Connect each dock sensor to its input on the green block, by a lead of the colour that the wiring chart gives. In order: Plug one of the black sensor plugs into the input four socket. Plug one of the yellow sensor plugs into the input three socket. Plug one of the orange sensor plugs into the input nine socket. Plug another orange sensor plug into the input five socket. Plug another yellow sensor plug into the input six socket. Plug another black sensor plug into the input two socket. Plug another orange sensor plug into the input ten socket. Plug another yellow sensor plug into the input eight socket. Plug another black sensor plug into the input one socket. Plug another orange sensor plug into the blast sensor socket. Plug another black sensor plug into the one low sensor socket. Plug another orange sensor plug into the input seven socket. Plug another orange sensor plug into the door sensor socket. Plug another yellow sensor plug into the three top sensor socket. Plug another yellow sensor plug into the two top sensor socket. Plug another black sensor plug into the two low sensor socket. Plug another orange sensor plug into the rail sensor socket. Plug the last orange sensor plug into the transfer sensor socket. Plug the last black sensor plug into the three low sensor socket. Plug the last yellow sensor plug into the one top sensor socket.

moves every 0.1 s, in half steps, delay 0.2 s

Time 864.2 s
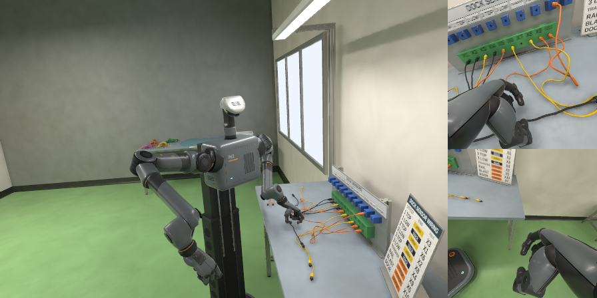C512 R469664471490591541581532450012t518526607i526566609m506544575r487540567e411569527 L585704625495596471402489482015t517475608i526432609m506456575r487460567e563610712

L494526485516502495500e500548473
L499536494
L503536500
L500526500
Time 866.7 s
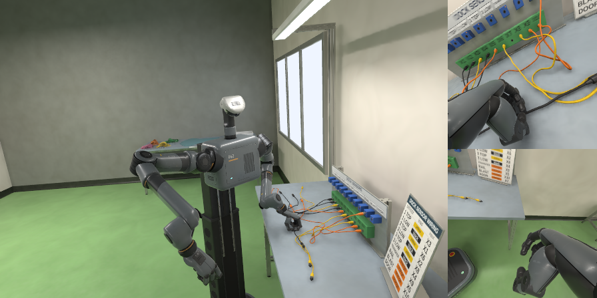C512 R469664471490591541581532450012t518526607i526566609m506544575r487540567e411569527 L583713622499599486401496484000t518463608i524449609m506456575r487460567e562625704

Lt500495498i500505497m500500498r500500498
Lt501491495i500508494m500500497r500500497
Lt501490495i499509494m500500497r500500497
Lm500500497r500500497
Lm500500497r500500497
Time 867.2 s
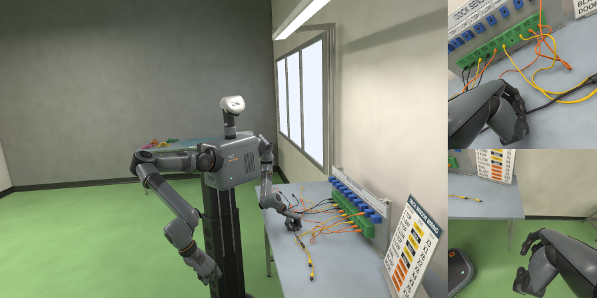C512 R469664471490591541581532450012t518526607i526566609m506544575r487540567e411569527 L583713622498599486401496484000t518463607i524450609m506456573r487460565e562625704

Lm500500497r500500497
Lm500500497r500500497
Lm500500497r500500497
Lm500500497
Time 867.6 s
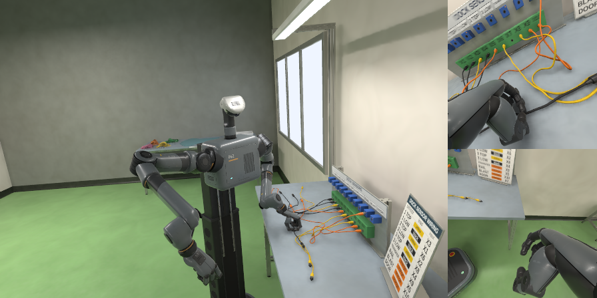C512 R469664471490591541581532450012t518526607i526566609m506544575r487540567e411569527 L583713622498599486401496484000t518463607i524450609m506456569r487460561e562625704

Lm500500497r500499498
Lm500500497
Lm500499498r500499499
Lr500499499
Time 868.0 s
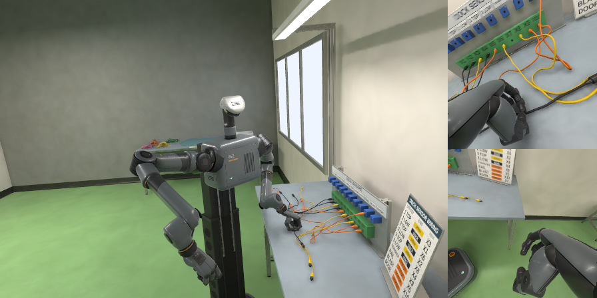C512 R469664471490591541581532450012t518526607i526566609m506544575r487540567e411569527 L583713622498599486401496484000t518463607i524450609m506456565r487459558e562625704

Lr500499499
Lr500499499
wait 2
L500486500
L500468500
L502460501
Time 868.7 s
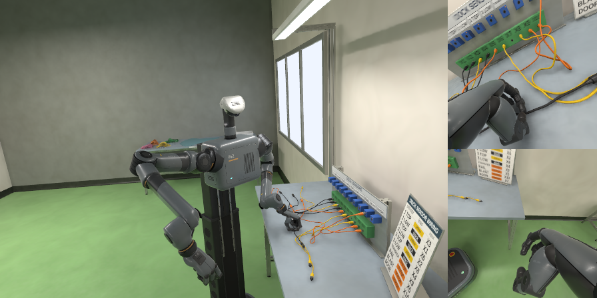C512 R469664471490591541581532450012t518526607i526566609m506544575r487540567e411569527 L583713622498599486401496484000t518463607i524450609m506455563r486458556e562625704

L500462500t500493497i499506496e508482509
L500478500t500496498i500504497
hold
hold
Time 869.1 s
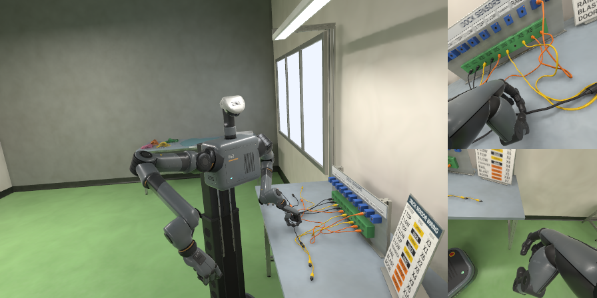C512 R469664471490591541581532450012t518526607i526566609m506544575r487540567e411569527 L584705622498599486401496484000t518463608i524450609m506455563r486458556e563622706

Lm500500501r500500501
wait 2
L500498500
hold
L497488508
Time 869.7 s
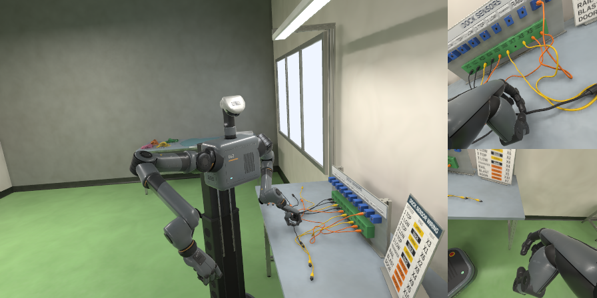C512 R469664471490591541581532450012t518526607i526566609m506544575r487540567e411569527 L584705622498599486401496484000t518463608i524450609m506455564r486458557e563621706

L493474520
L484466541
L476468562
L471474578e503406532
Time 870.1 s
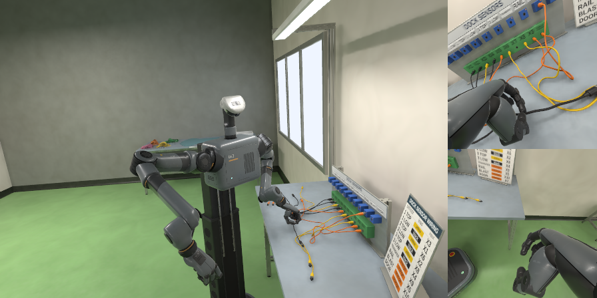C512 R469664471490591541581532450012t518526607i526566609m506544575r487540567e411569527 L583702624498599486401496483000t518463608i524450609m506455564r486458557e563618708

L466480585e534398521
L468494586t500495498i500505497e564410501
L468512586t500494497i499506496m500500499r500500499e574436485
L469528584e567466478
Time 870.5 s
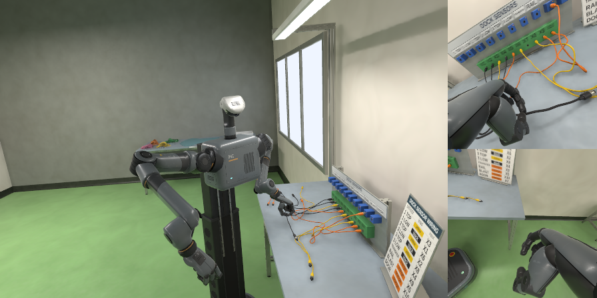C512 R469664472490591541581532450012t518526607i526566609m506544575r487540567e411569527 L577696639498599486401496484000t518463608i524450609m506455564r486458557e565599715

L471540581e547492481
L475548576e520508490
L475548569t500496498i500505497e494514501
L478542559
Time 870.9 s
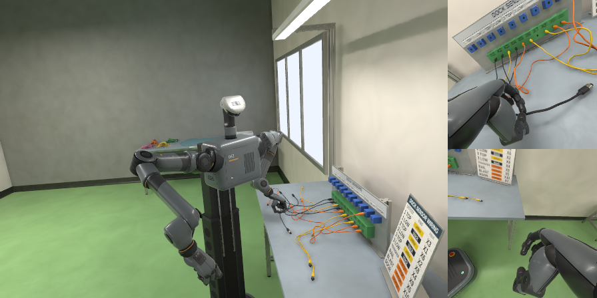C512 R469664471490591541581532450012t518526607i526566609m506544575r487540567e411569527 L570701658499599486401496484000t518463607i524450609m506455563r486458556e579590711

L482534547m500500501e472508511
L488522529r500500501e470502513
hold
hold
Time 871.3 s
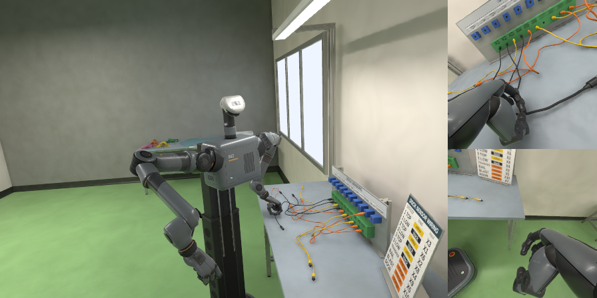C512 R469664472490591541581532450012t518526607i526566609m506544575r487540567e411569527 L565710671499599486401496484000t518463607i524450609m506455564r486458556e576593712

hold
hold
hold
hold
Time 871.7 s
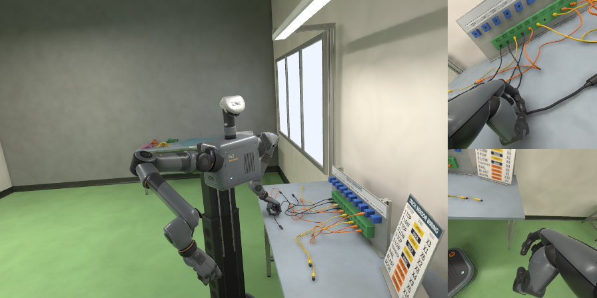C512 R469664471490591541581532450012t518526607i526566609m506544575r487540567e411569527 L564711672498599486401496484000t518463607i524450609m506455564r486458557e574592713

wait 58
L501500498 B500500501
R503500500 L501500498500502500500 B500500503
R507500500 L501500498 B500500506
R511500498500498500500 L501500498 B500500508
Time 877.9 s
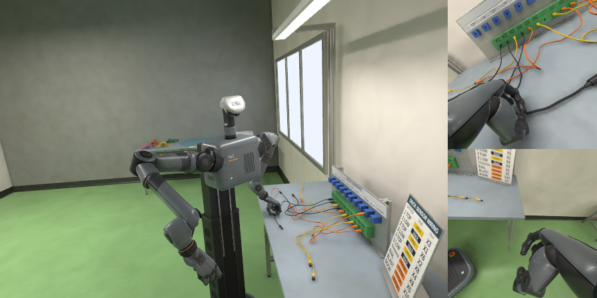C512 R469664471490591541581532450012t518526607i526566609m506544575r487540567e411569527 L564711672498599486401496484000t518463607i524450609m506455564r486458557e574593713

R511500499 L504500495500502500500 B500500510
R510498497500498500500 L505500494 B500500511
R508498499 L506500492500504500500 B500500513
R508500499500498500500 L508500491 B500500515
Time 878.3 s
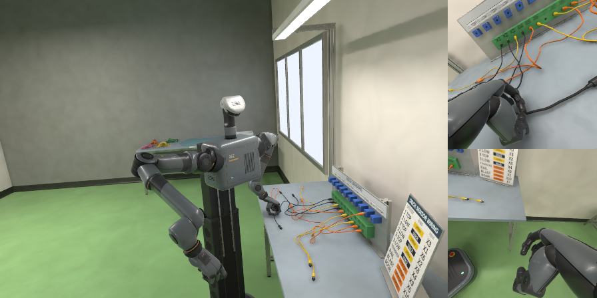C512 R474665471488591541582532452012t518526607i526566609m506544575r487540567e413571524 L564711673498599486402496483000t518463607i524450609m506455564r486458557e572593715

R508500499 L509500489500504500500 B500500516
R508500499500498500500 L510500488500506500500 B500500517
R506500500 L513500485500508500500 B500500518
R506500500 L512500484500508500500 B500500520
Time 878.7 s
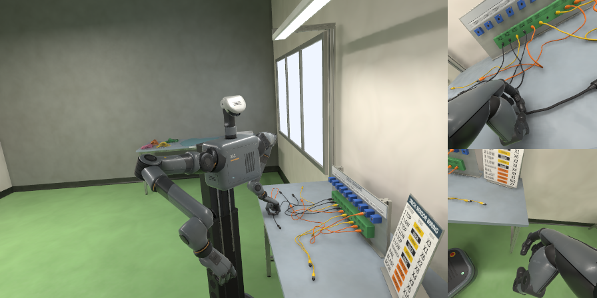C512 R482664470486591540585532457012t518526607i526566609m506544575r487540567e418572520 L563711674499599486402496481000t518463607i524450609m506455564r486458557e569593718

R507500501 L512500484500506500500 B500500521
R507500501500498500500 L512500484500506500500 B500500522
R506500500 L512498481500508500500 B500500522
R504500499 L514498480500508500500 B500500523
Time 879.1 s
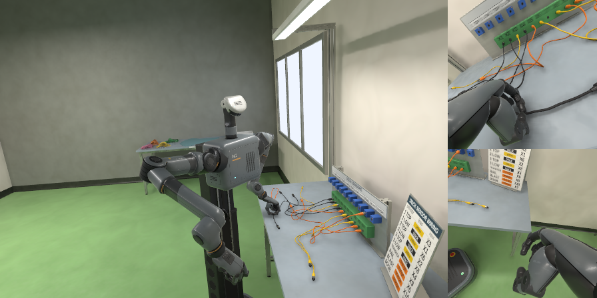C512 R493664469483591539587532463012t518526607i526566609m506544575r487540567e424573515 L563711674499599486402496481000t518463607i524450609m506455564r486458557e565593721

L516500479500508500500 B500500523
R503500500 L516500479500510500500 B500500524
L517500480499510499500 B500500524
R503498500 L516500478499510498500 B500500524
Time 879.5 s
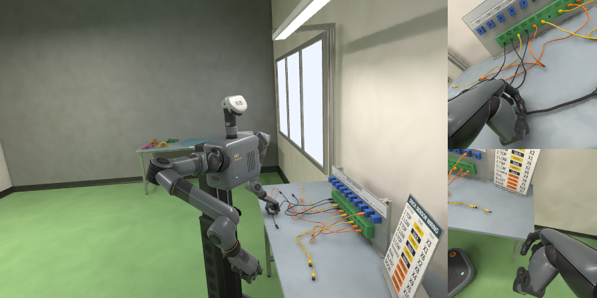C512 R505665469480591538590532470012t518526607i526566609m506544575r487540567e432574510 L563711675499599486402496480000t518463607i524450609m506455564r486458557e560594725

L516500479500508500500 B500500524
R500500500 L518498478500508500500 B500500524
L517498477500510500500 B500500524
L516500478500510500500 B500500523
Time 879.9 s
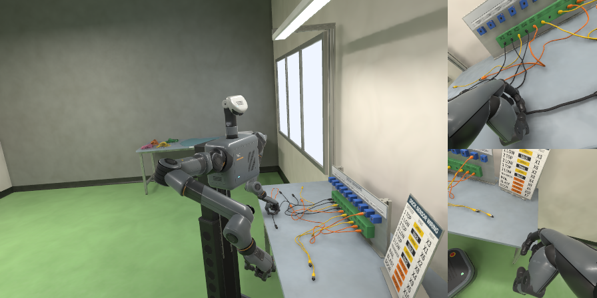C512 R516664470478591536592532476012t518526607i526566609m506544575r487540567e441574506 L562711675499599486402496480000t518463607i524450609m506455564r486458557e554595729

R497500500 L515500480500510500500 B500500522
R496500501 L514500478500508500500e515508497 B500500521
R494500499 L514500478500508500500 B500500520
R494500499 L516500480500508500500 B500500519
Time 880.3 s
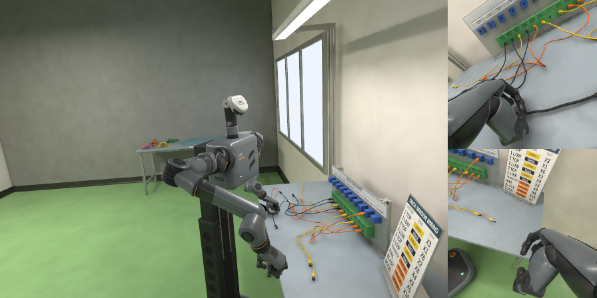C512 R527664472475591534593532483012t518526607i526566609m506544575r487540567e449574502 L563711675499599486402496480000t518463607i524450609m506455564r486458557e549596733

R494498499500502500500 L514498482500508500500 B500500517
R495500499 L513498483500508500500 B500500516
R495500499 L511500484500508500500 B500500515
R495500499 L511500487500506500500 B500500514
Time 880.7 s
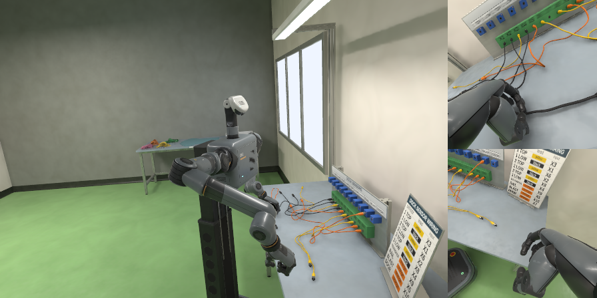C512 R534664474474591533594532488012t518526607i526566609m506544575r487540567e456574500 L563711674499599486402496480000t518463607i524450609m506455564r486458557e545597735

R493500499500502500500 L511500487500506500500 B500500511
R492500498 L509500488500506500500 B500500509
R489500497 L508500489500504500500 B500500508
R492500497500502500500 L506500490500502500500 B500500507
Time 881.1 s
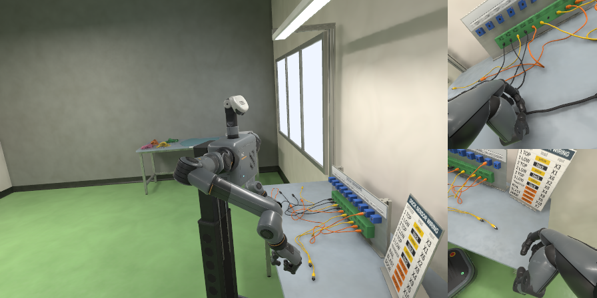C512 R539664475472591532594532491012t518526607i526566609m506544575r487540567e461572499 L563711674499599486402496481000t518463607i524450609m506455564r486458557e541599737

R492500497 L504498491500502500500 B500500504
R492500497500502500500 L504498494500504500500 B500500502
R490500498 L504500496
R492500497 L503500496
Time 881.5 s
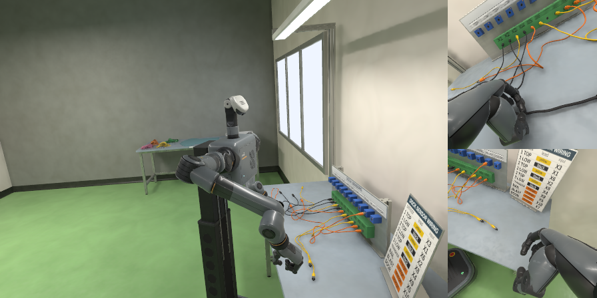C512 R540664476472591532594532492012t518526607i526566609m506544575r487540567e463571499 L564711673499599486402496482000t518463607i524450609m506455564r486458557e539600737

R494498496500502500500 L503500496
hold
R498500501
hold
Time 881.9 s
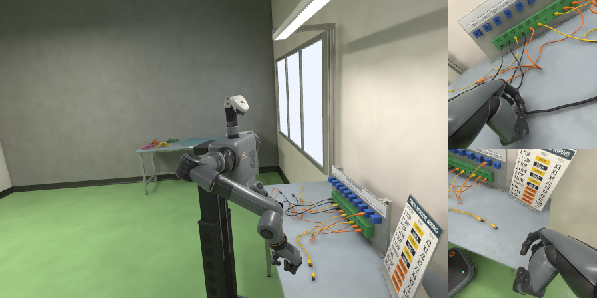C512 R539664475473591532594532491012t518526607i526566609m506544575r487540567e462570499 L564711672499599486402496483000t518463607i524450609m506455564r486458557e539600737

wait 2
Lt500499499i500500499m500501502r500501502
Lt500505500i501492500m500501506r500501505
Lt499510501i501485500m500501508r500500507
Lt499510502i501486501m500501508r500501506
